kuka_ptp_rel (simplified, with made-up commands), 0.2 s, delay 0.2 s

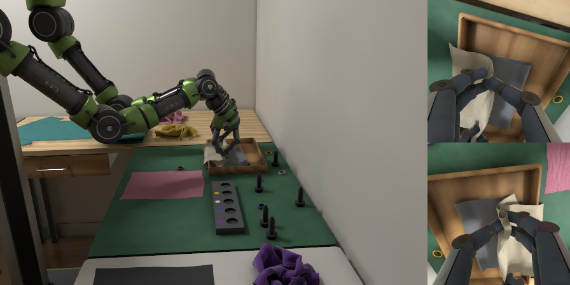R joints -27 37 71 -18 -71 -153, 683 44 58, 0 0 -100, -100 1 0, 0, tips 0 2 142, 12 15 145, -12 13 146. L joints -4 28 86 -8 -75 -168, 690 191 63, 0 0 -100, 99 14 0, 0, tips 0 -10 139, 12 -24 145, -12 -22 145. Torso joints 554. Base. Camera 589 -1149 509, 4 94 -33, 100 -5 -2

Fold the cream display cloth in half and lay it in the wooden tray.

R: PTP_REL {A1 0.18, A2 0.61, A3 -1.43, A4 0.01, A5 0.84, A6 0.10}
L: PTP_REL {A1 -0.02, A2 0.48, A3 -1.14, A4 0.03, A5 0.73, A6 -0.11}
